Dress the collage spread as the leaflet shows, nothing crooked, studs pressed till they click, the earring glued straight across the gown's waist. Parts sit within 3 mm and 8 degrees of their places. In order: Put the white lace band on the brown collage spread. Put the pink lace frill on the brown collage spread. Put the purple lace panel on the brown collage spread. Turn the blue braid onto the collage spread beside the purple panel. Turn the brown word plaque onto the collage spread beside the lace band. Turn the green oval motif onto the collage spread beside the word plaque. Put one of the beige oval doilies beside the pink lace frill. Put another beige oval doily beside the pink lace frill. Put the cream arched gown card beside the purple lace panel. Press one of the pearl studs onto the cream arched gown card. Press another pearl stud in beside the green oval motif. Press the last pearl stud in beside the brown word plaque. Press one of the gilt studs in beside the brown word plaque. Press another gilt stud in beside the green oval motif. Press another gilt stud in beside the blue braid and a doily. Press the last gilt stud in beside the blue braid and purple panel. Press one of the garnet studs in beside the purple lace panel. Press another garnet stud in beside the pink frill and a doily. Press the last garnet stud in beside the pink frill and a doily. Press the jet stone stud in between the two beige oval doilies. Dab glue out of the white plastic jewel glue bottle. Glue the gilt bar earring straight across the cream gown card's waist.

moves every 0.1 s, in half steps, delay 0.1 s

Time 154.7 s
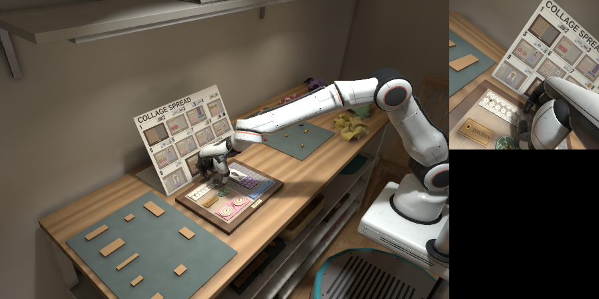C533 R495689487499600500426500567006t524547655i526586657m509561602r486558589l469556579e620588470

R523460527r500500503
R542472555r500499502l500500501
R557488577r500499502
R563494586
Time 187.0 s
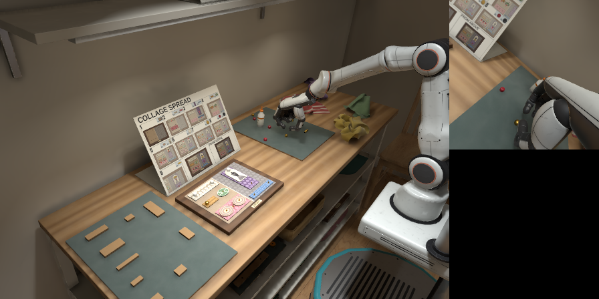C533 R578685582499600499417500556005t524547654i525586657m509562605r486557594l470555584e661572495

hold
hold
hold
hold
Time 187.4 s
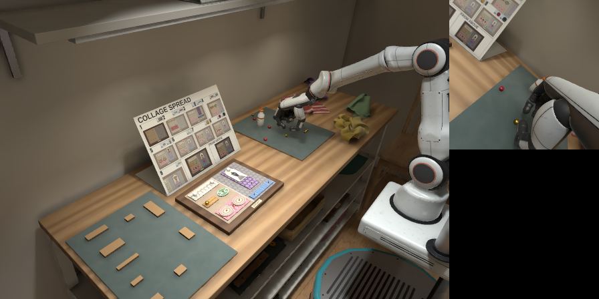C533 R578686582500600500417500556005t524547654i525586657m509562605r486557594l470555584e661572495

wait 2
R500516500
R500532500
R503536499
R503528499
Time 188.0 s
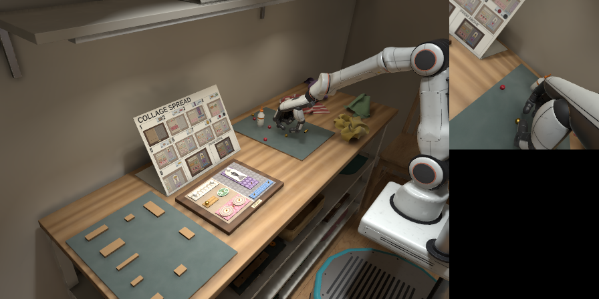C533 R578689583500600500417500556005t524547654i525586657m509562605r486557594l470555584e660573496

R503520499
R501516498
hold
hold
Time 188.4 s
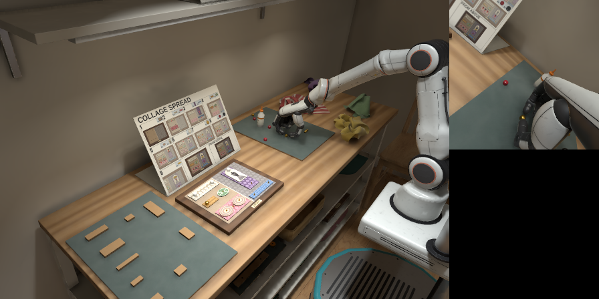C533 R578695583500600500417500556005t524547654i525586657m509562605r486557594l470555584e659574498

hold
hold
Rt500503500i500497500
Rt500505500i500495500
hold
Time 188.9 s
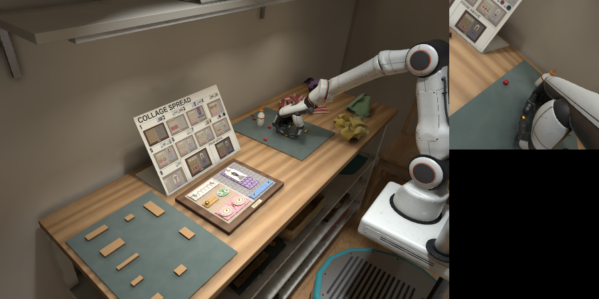C533 R578695583500600500417500556003t524549654i525585657m509562605r486557594l470555584e659574498

Rt500504500i501495500
Rt500498500i500498500
Rt501501499i501497498m500500499r500500499
Rt501504497i501494496m500500496r500500496l500500497
Rt501508496i501492495m500500495l501500496
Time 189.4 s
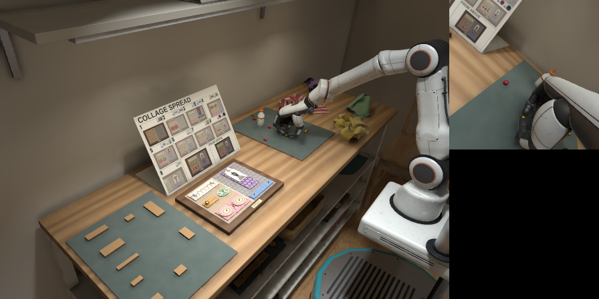C533 R578695583500600500417500556000t524551654i526581657m509561605r486557594l470555584e659574498

Ri501493497m500500495r500500496
Rt500507497m500500495r500500496l501501496
Rt500504499i501496499m500500496r500500496
Rt500503499i501497499m500500496r500501496l501501497
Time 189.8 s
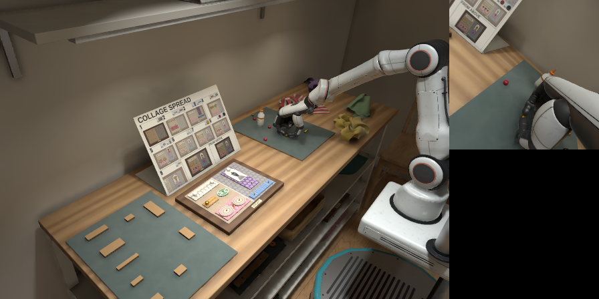C533 R578695583500600500417500556000t525552654i526580656m509562599r486557589l470556580e659574498

Ri500497499m500500496r500501496l500501497
R501496498m500500496r500501496l500501497
R499478497t500504499m500501496l500501497
R495456489r499501498l500501498
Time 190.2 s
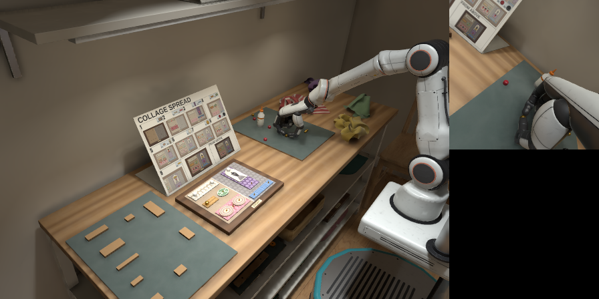C533 R578694583500600500417500556000t525552654i526580657m509562594r487558584l470557576e659574498

R477450465t500505498i501496498m500502498r499502498l500501498
R461458440500502500500t500504498
R447474421t500505498i501495498m500501499r500502498l500501499
R443490413t500506497i501494497m500500499r500502498
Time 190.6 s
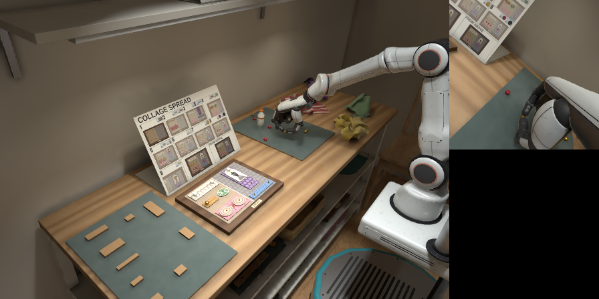C533 R575687578499600500417499556000t525552654i526580657m509563591r486559581l469558573e661571491

R440498411500500500500t500507497
R440498411500502500500i501493496
R440496411t501508496i502492496
R442498410t501509496i502491496
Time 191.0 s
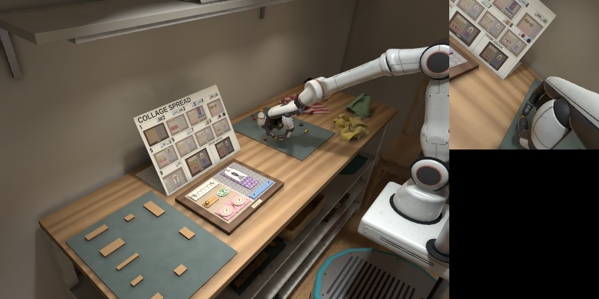C533 R561684557500600501418499557000t525552654i526580657m509564590r486561580l469559573e661570485

R442500410499502502500
R441498409
R440498411497502501500
R441498412
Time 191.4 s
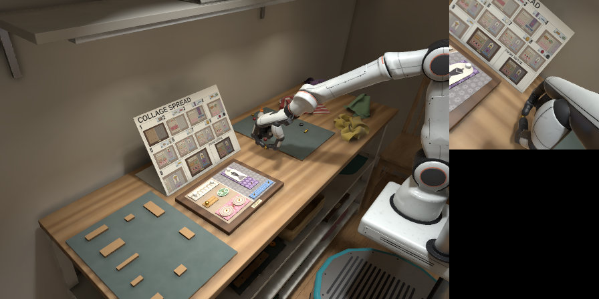C533 R547684537500600501419499558000t525552655i526580657m509564590r486561580l469559573e658570481

R441500412
R442498410499502502500
R442498410
R443498413
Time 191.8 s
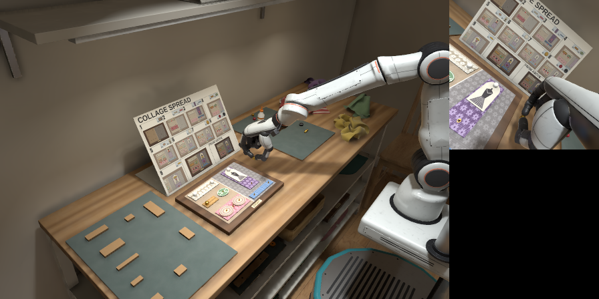C533 R536684520500600500419500559000t525552655i526580657m509564590r486561580l469559573e652571478

R441500412499500502500
R441498412
R442498410499502502500
R443498413
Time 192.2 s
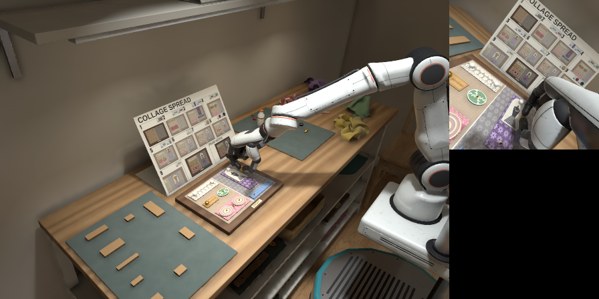C533 R521684498500600500420499560000t525552655i526580657m509564590r486561580l469559573e643574474

R447498418
R451498423499500502500
R463506444
R476512464
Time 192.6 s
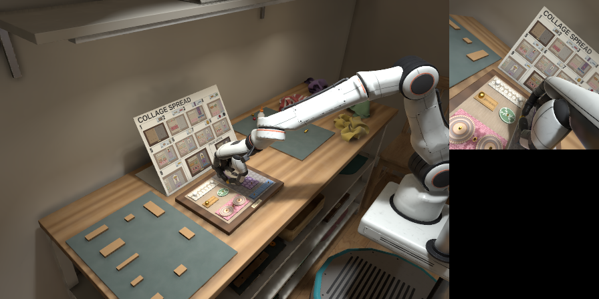C533 R510684482500600500421500561000t525552655i526580657m509564590r486561580l469559573e633579468

R490510483
Rt500508497i501492496l500500499
Rt500505498i501495497m500501499
Rt499504498i500496497
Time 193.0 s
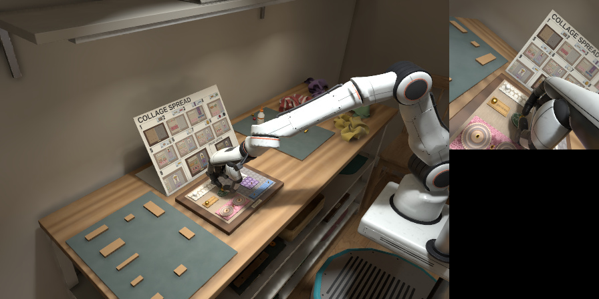C533 R505687475500600500421499561000t525552655i526580657m509564590r486561580l469559572e629582466

Rm500500501l501500501
Rt500504498r499500501
hold
R503498502
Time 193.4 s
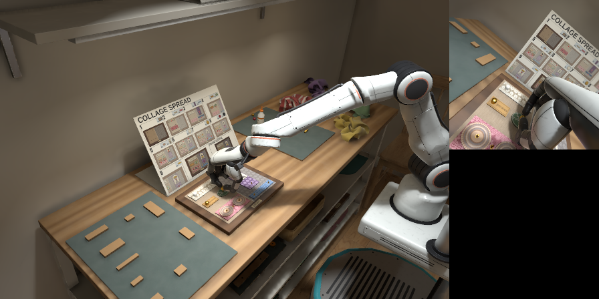C533 R505686475499600500421499561000t524552655i526580657m509564590r486561580l469559572e630581467

hold
hold
R503496499
hold
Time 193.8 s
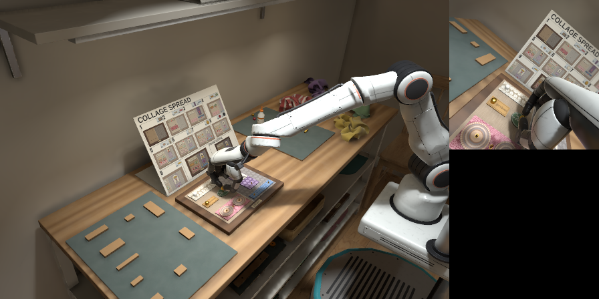C533 R505686475499600500421499561000t525552655i526580657m509564590r485561580l469559573e630581467

R503500499
R502504501
R502506501
R503504499500502500500
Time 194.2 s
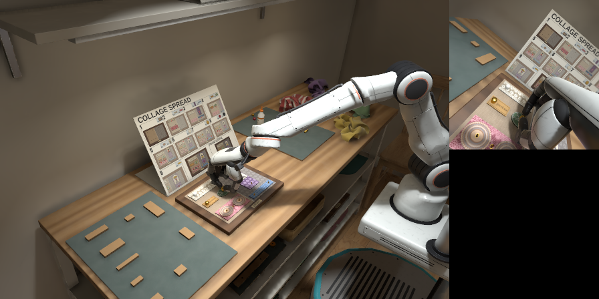C533 R505687475499600500421499561000t525552655i526580657m509564590r485561580l469559573e630582467

R504504501
R503504499500500500500
R502504501
hold
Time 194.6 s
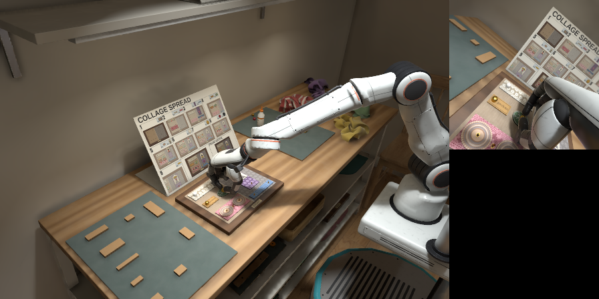C533 R505689475499600500421500562000t525552655i526580657m509564590r485561580l469559573e629582467

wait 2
R503500499t500506497i501493497m500500501l501499501
R503502499t501509496i502490496
R502506501i502490495m500500499l501500500
R502510501t501510496r500500499l500501499
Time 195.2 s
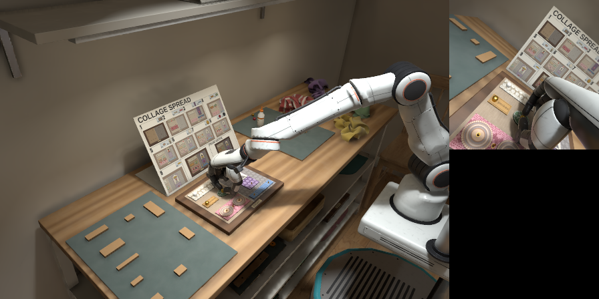C533 R505689475499600500421500562000t525552655i526580657m509564591r485561581l469559573e629582466

R503516499t500512494i502488494
R503520499t501514493i503487493
R503522499t501516492i503485492
R503518499t502518492i503483491r500501499
